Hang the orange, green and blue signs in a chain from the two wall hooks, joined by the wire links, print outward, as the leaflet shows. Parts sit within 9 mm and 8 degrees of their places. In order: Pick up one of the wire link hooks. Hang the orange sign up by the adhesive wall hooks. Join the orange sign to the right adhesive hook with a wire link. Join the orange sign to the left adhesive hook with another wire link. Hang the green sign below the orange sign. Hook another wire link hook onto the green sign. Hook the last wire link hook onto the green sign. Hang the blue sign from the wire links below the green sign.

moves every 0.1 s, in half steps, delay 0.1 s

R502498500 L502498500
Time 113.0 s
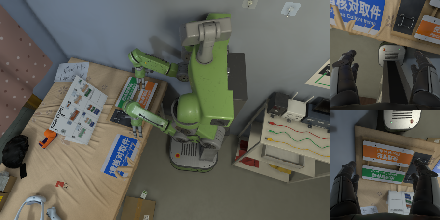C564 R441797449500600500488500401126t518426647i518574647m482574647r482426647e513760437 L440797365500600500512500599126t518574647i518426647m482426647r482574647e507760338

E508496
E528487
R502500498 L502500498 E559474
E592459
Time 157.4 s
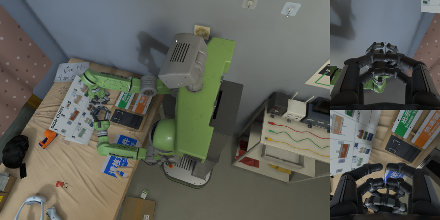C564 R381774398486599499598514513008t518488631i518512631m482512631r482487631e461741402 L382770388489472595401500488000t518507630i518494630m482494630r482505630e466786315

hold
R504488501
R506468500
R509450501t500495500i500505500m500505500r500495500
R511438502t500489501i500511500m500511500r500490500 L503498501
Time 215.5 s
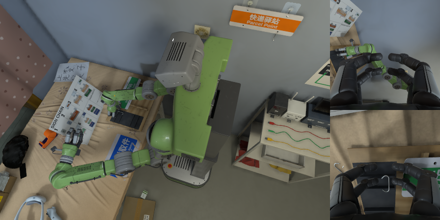C564 R380850415492600502534501594028t518478631i518522631m482523631r482477631e459764409 L366747343513507599525403504010t518514631i518487631m482487631r482514631e433749298

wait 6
Rm500500501
hold
hold
Rt500504500i500497500m500497500r500503500
Rt500505500i500495500m500495500r500505500
Ri500495500m500495500
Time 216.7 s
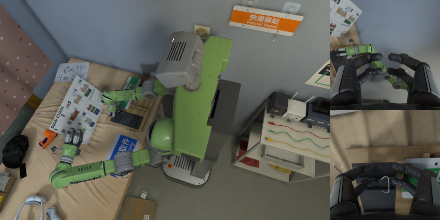C564 R380850415491600502534501594023t518481631i518520631m482520630r482480631e460764409 L366747343513507599525403504010t518514631i518487631m482487631r482514631e433749298

Rt500503500i500495500m500495500r500505500
Rt500502500i500495500m500495500r500505500
Rt500503500i500495500m500495500r500505500
Rt500503500i500495500m500495500r500505500
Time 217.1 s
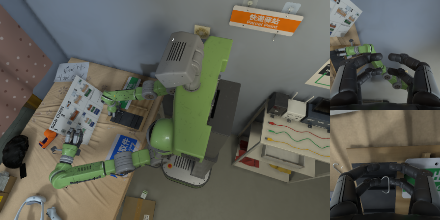C564 R380850415491600502534501594015t518484631i518515631m482515630r482485630e460764409 L366747343513507599525403504010t518514631i518487631m482487631r482514631e433749298

Rt500504500i500495500m500500501r500501500
Rt500504500i500495500m500500499r500500499
Rt500504500i500495500
Rt500504500i500495500
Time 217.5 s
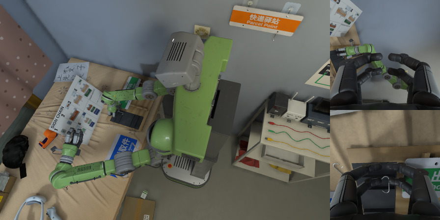C564 R380850415491600502534501594004t518488631i518509631m482515631r482485631e460764409 L366747343513507599525403504010t518514631i518487631m482487631r482514631e433749298

Rt500504499i500496499
Rt500504500i500497500m500500501
Rt500504500
Rt500504500
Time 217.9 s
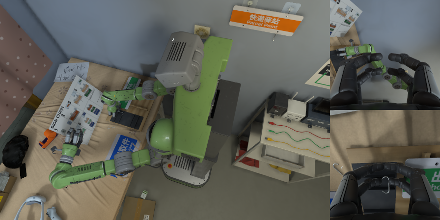C564 R380850415491600502534501594000t518492631i518506631m482515630r482485630e460764409 L366747343513507599525403504010t518514631i518487631m482487631r482514631e433749298

Rt500500498i500496497m500497499r500503499
R503500501
Rt500502498i500494497m500496499r500505499
Rm500496499
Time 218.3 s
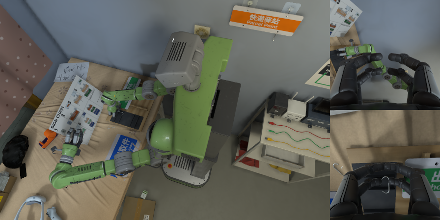C564 R380850415491600502534501594000t518492630i518505630m482515630r482485630e459764409 L366747343513507599525403504010t518514631i518487631m482487631r482514631e433749298

Rt500503499
Ri500496498r500504498
hold
Rt500502498
Ri500497498
hold
Rt500502499
R503492501t500501499
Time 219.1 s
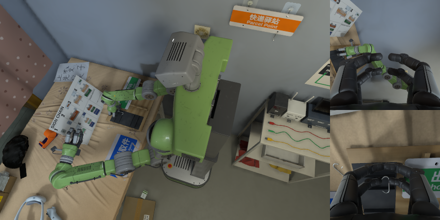C564 R380850415491600502534501594000t518492631i518505631m482515631r482485631e459764409 L366747343513507599525403504010t518514631i518487631m482487631r482514631e433749298

R503486501
R503480501
R504480501m500496498
R504480501
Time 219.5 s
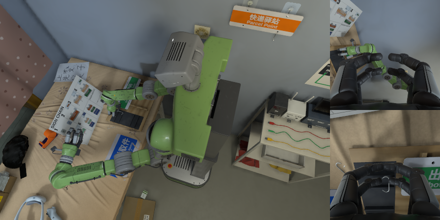C564 R380847415491600502534501594000t518492631i518504631m482515631r482485631e461764409 L366747343513507599525403504010t518514631i518487631m482487631r482514631e433749298

R503480501
R503482501
R502482499
R502488499i500498498
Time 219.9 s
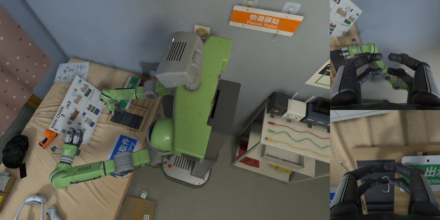C564 R380844415491600502534501594000t518492631i518504631m482515631r482485631e462764409 L366747343513507599525403504010t518514631i518487631m482487631r482514631e433749298

hold
hold
R503486501
R503474501
